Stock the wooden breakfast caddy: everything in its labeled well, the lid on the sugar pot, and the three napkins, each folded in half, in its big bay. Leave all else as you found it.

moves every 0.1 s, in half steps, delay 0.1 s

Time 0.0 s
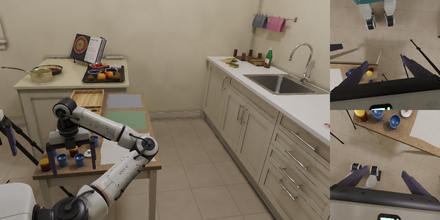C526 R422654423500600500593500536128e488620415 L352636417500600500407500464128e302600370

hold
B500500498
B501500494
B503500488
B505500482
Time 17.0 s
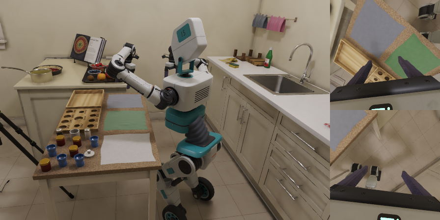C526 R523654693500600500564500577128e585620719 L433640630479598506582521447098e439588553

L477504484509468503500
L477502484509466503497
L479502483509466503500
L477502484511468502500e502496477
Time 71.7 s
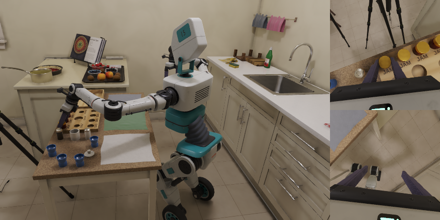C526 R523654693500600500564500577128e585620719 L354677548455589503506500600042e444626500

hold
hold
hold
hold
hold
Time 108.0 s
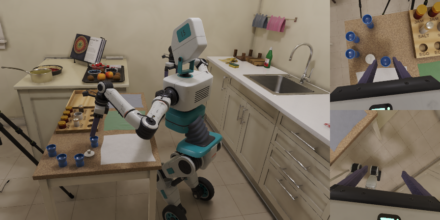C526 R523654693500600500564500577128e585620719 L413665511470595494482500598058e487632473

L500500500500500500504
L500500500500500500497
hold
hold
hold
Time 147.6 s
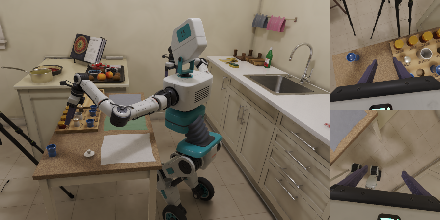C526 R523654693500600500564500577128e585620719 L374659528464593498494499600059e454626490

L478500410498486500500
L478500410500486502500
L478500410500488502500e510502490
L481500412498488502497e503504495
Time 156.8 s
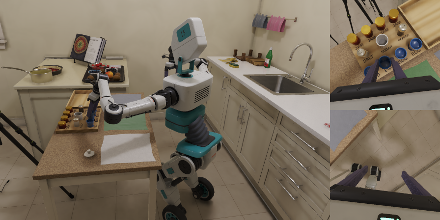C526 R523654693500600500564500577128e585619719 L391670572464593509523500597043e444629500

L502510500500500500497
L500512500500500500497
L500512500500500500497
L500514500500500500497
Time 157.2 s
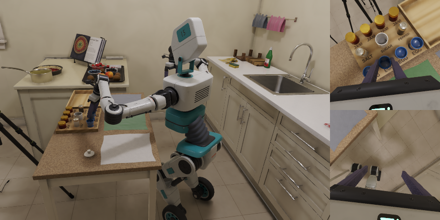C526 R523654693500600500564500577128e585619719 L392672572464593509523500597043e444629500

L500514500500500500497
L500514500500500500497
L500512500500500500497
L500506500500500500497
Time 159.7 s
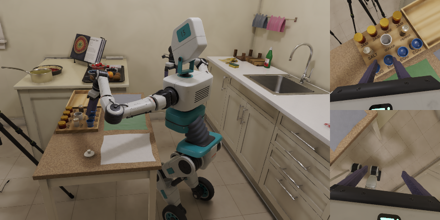C526 R523654693500600500564500577128e585619719 L393663567464593508520500598056e446628498

L521498413499484496497
L523502409499482496497
L523502409499484496497e563496453
L523500411500484498500e562500461
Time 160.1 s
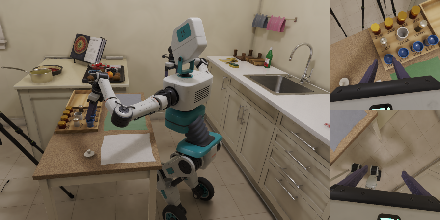C526 R523654693500600500564500577128e585619719 L397662548466594503508499600053e459625486

L521500411500484498496
L521500411499484496500
L523500411499482496497
L523500409500482498500
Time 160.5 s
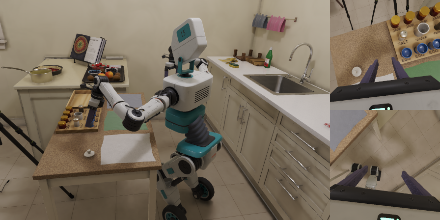C526 R523654693500600500564500577128e585619719 L402662528467594499496499600050e473625478

L523500409500484498497e560502482
L521502411500484498497e556508484
L521502413500484498500
L522504415498484498497
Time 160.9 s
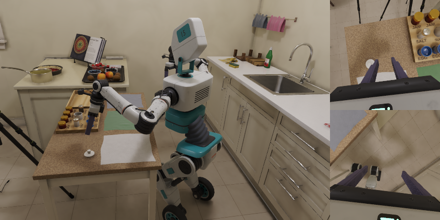C526 R523654693500600500564500577128e585619719 L407663508469595496483499598047e487625473

L518512430498486498497
L513520447498490498497
L506526466498494500497
L504530485500496500500
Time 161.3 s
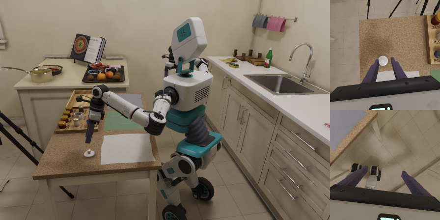C526 R523654693500600500564500577128e585619719 L411665492471595492473500596044e497625471

L501524496500498500497
L500516498e502510500
L500508500500500500496
hold
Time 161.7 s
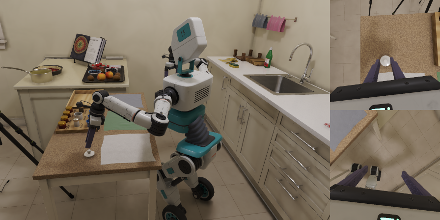C526 R523654693500600500564500577128e585619719 L412670490470595491471500596038e499627471

hold
hold
L500502500
L500508500
L500514500
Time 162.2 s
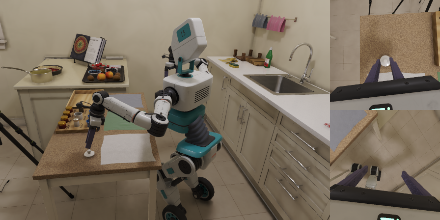C526 R523654693500600500564500577128e585619719 L412671490471595491471500596034e499627471

L500520502
L500524502
L500524500
L500524500
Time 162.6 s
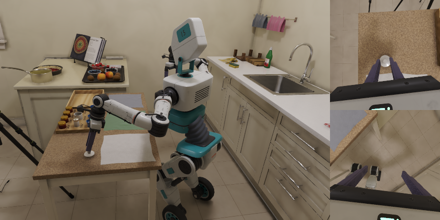C526 R523654693500600500564500577128e585619719 L412676491471595491471500596034e500627471

L500522500
L500520500
L500518500
L500512500
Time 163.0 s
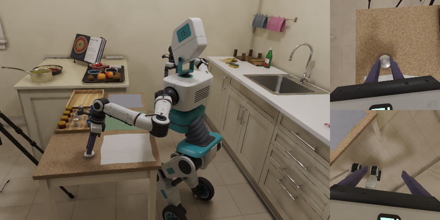C526 R523654693500600500564500577128e585619719 L412681491471595491471500596034e501628471

L500506500
hold
hold
hold
L500500500500500500496
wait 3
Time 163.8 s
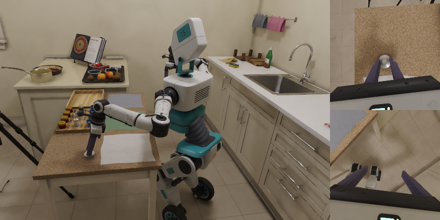C526 R523654693500600500564500577128e585619719 L412682491471595491471500596034e501628471

hold
L500500500500500500496
hold
L500500500500500500496
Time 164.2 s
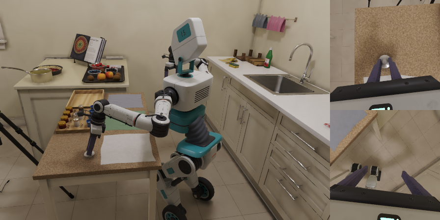C526 R523654693500600500564500577128e585619719 L412682491471595491471500596026e501628471

hold
L500500500500500500496
hold
L500500500500500500496
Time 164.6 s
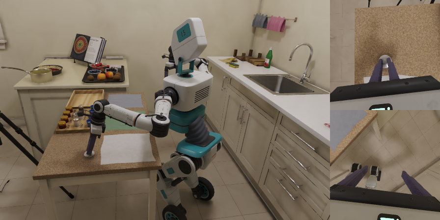C526 R523654693500600500564500577128e585619719 L412682491471595491471500596019e501628471

hold
L500500500500500500496
hold
L500500500500500500496
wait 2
L500496500
L500490500
L500480500
L500468500e494504499
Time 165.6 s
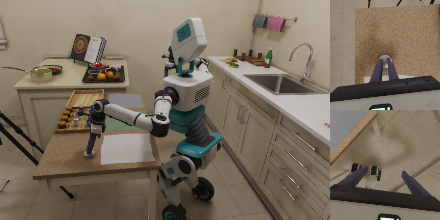C526 R523654693500600500564500577128e585619719 L412681491470595491471500596017e501627471

Re498504500 L500456500
L500448500
L500442502
L497440507
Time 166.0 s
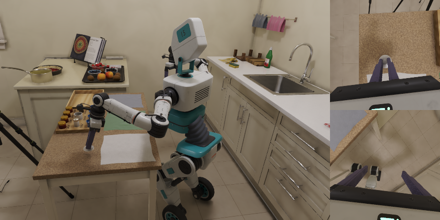C526 R523654693500600500564500577128e585620719 L412672490470595491471500596017e499628471

L489452520500502500500
L482464536500506500500
L473478553500508498500
L466490571500510498500
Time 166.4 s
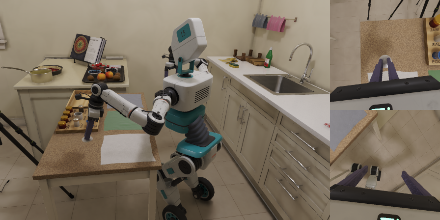C526 R523654693500600500564500577128e585620719 L409661495470595492473500596017e493625472

L461498580500512500500
L459500582500512502500
L459500582500512502500
L457500582500512500500
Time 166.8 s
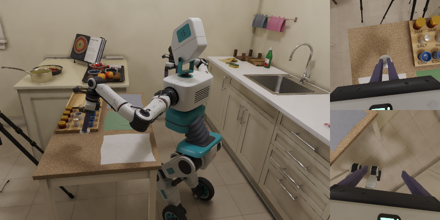C526 R523654693500600500564500577128e585620719 L401659512470595494481500598017e478623476

L457500582500510500500
L460500584500510500500
L459498582500512502500
L459500582500512502500
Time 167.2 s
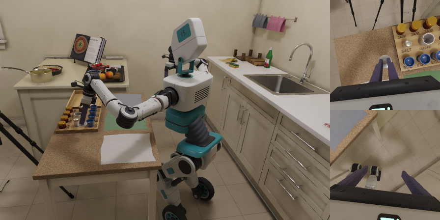C526 R523654693500600500564500577128e585620719 L392659530471596496490501599017e461625484

L459500582502512502500
L459500582500512500500
L459498582500512502500e442508563
Re502498500 L458498584500512502500e450502565
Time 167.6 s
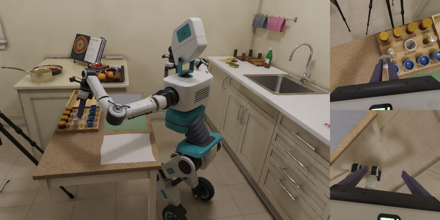C526 R523654693500600500564500577128e585620719 L383660548471596500499500600017e446628497

L459500582500512502500
L459502582500512502500
L464506573500510502500
L470512560500508502500
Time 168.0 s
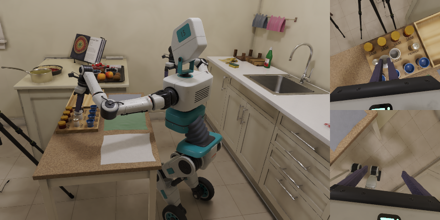C526 R523654693500600500564500577128e585620719 L374660567471596502508500600017e436629513

L479520540
L488524522500502502500
L496522511500502502500
L499514504
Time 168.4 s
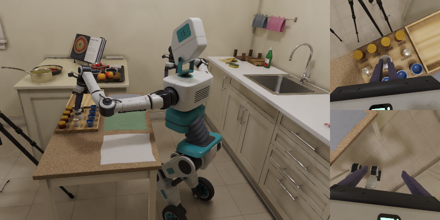C526 R523654693500600500564500577128e585620719 L369664577470595503512500599017e432630521

L500508498
hold
hold
hold
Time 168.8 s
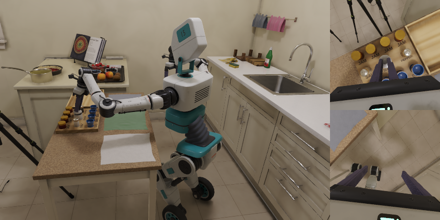C526 R523654693500600500564500577128e585620719 L369666577469595504513500599017e432631520

hold
L500500500
L502504502
L502506502
L500508500
L500508500
L502508500
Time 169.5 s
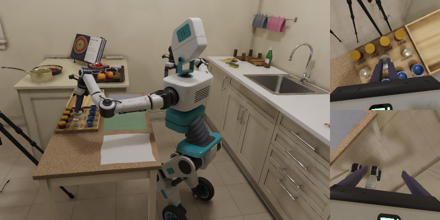C526 R523654693500600500564500577128e585620719 L369667577469595504513500599017e432631520

L502508500
L500508500
L500508500
L500506500
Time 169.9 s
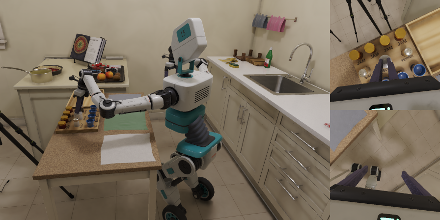C526 R523654693500600500564500577128e585620719 L370669577469595504513500599017e433632519

hold
hold
L500504500500500500517
hold
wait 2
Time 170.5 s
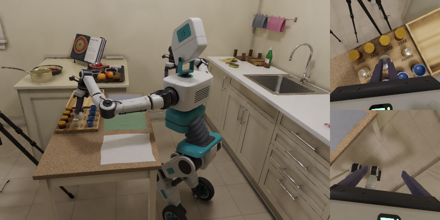C526 R523654693500600500564500577128e585620719 L370669577469595504513500599025e433632519

hold
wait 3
R500496500 L498498500
R500482500e498484500 L498484500e500480500
R500466500e500466500 L500466500e500460498
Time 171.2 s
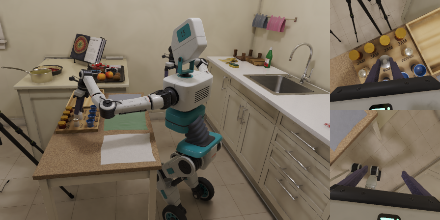C526 R523653693500600500564500577128e585620719 L369669577469595503513500599034e433632519

R500456500e498458500 L502454500e500458500
R500454500e498458500 L500454500e500460502
R500462500e500458500 L500462502e500458500
R500476500e502470500 L500476500e502468498
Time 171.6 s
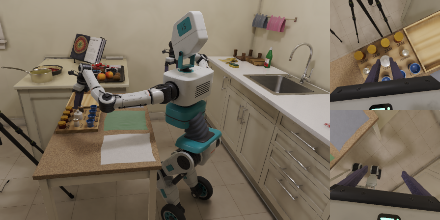C526 R523643693500600500564500577128e584611719 L369659577469595504513500599034e433623519

hold
hold
hold
hold
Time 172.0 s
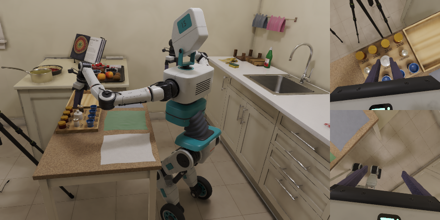C526 R523642693500600500564500577128e585607719 L369657577469595504513500599034e433619519

hold
R497500496500504500500 L503500504500504500500
R495502493500508500496e502490500 L505498505498510498504
R492502489500512500500e502480498 L512498508493516497500
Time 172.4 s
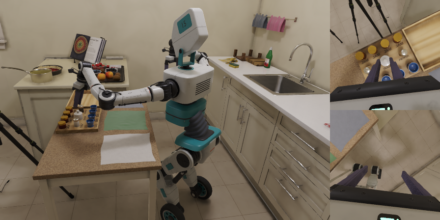C526 R522642693500600500565500576128e585607719 L370657578469595504515501599034e433619519

R487502484500518500492e495476497 L517498513493522497500
R484502480500522500500e491472495 L519496517491528497500
R482502477500526500496e489472496 L522496519489532498503
R482502477500528500500e487472494 L522496521489532498500
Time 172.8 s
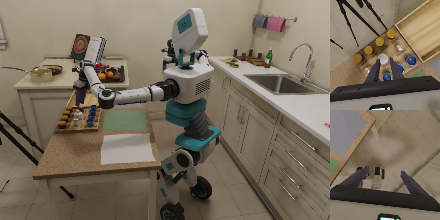C526 R519642689500600500576499565116e583602718 L374656581472596504533506594038e432619520

R482504477500528500496e487472494 L522496521491532497500
R482502477498528500500e485478495 L524496520491534495500
R481502475498526502497 L523496518491534495500
R482504477500526502500 L522498519491534497500
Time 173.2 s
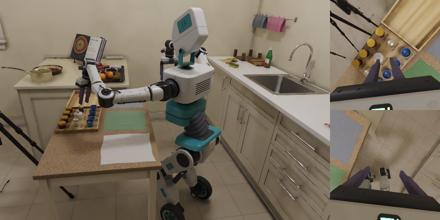C526 R515643684501600500588500547109e580596717 L379656585475597503556512582037e431618523

R482504477500526500496 L522496521491534497500
R480502477500528500500 L524496520491534497505
R480502477500528500496 L523496518491532497503
R481502475500526500500 L522496519491532495500
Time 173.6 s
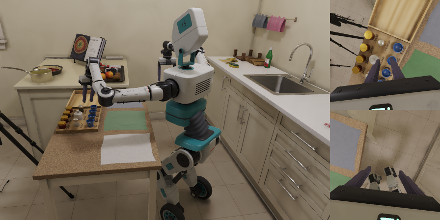C526 R511644678500600500596499528101e574594716 L384655589478597503576515564037e431618525

R482504477498526500496 L522496521491534495500
R482504477498528502500 L522496521493534497500
R482504477500528502496 L523496518493534497500
R482502477500526500500e487494498 L523496518493534495500e498488511
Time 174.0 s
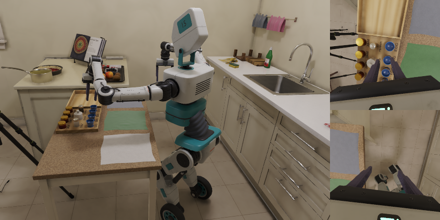C526 R507644673500600500600500507093e569592714 L389654594481598502590517541040e430617529

R481502475500526500496e478482488 L522496521493534495500e497480509
R481502475500528500500 L522496521493534497500e498480511
R482502477500528500496 L523496518495534497503e498480511
R482504477500526500500 L523496518495534497500e498488511
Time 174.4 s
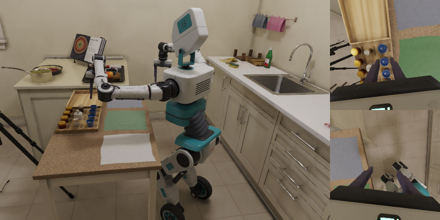C526 R503645668500600500599500485085e563588712 L394653598484599502598516515040e429614531

R482504477500526500496 L522496521495534497504e498490513
R480504477498526500500 L522498521495534495500e498488513
R482502477498528502496 L522496519495534495500e498482514
R482502477500528502500 L524496520495534497500
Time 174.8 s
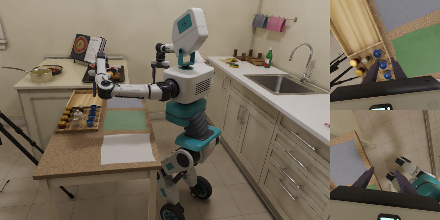C526 R498646663501600500594499465077e558586709 L399652602488599501598513488044e429611533

R482504477500526500496 L523496518495534497500
R481504475500526500500 L522496519495534497500e498486514
R481504475500528500497 L522496521497534496505e500478512
R482502477500528500500 L524496520497534496500
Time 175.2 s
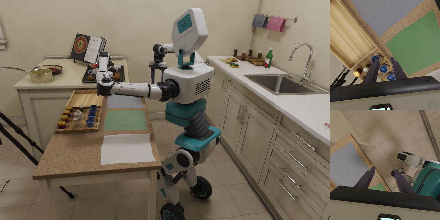C526 R494646657500600500584500446070e552584706 L404651607490600501592510462044e428608537

R482502477500526500496 L523496518497534496503
R482502477500526502500 L522496521497534496500e499486518
R482504477498528502496 L522496521495534495500e501480518
R480504477498528500500 L522494519497534496500e500488514
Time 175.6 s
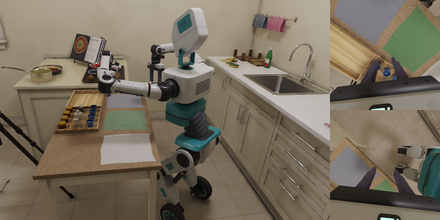C526 R490647652500600500571500430062e547581702 L409651611493600500579506439049e428605540

R480504477500526500496 L523496518499534496500e499496516
R481502475500526500500 L523498518497534496500e499496518
R482502477500528500496 L522496521497536496500e499494520
R482502477500528502500 L522494521499536496500e501488516
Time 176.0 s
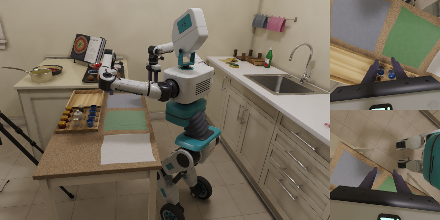C526 R486648647501600500555500416054e542580698 L414650615496600500560502420047e428603543

R482504477500526502497 L522496519499534494503e503482516
R484502478500524500500 L521498517499530496500e502486514
R487502482500520500500 L517496515500524498500
R490502488500514500500 L512498510500518498500
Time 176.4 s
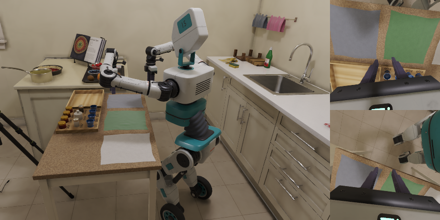C526 R482648642500600500537500407051e538578693 L419649619499600500539500408050e429600547

R493502493498508500500 L507498507500512498500
R497500496498504500500
R500500498500502500503 L502500500
hold
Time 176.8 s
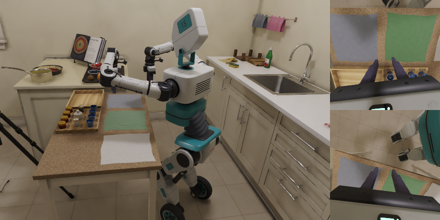C526 R481649641500600500531500405051e536577691 L420648621500600500531500405050e429600549

hold
R500500500500498502496
hold
R500500500500500500500
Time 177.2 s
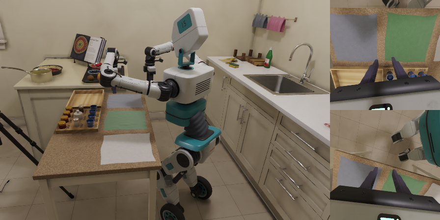C526 R481649641500600500532500405054e536577691 L420648620500600500532500405050e429600549

R500500500500500500506
hold
hold
B500500496
B500500487
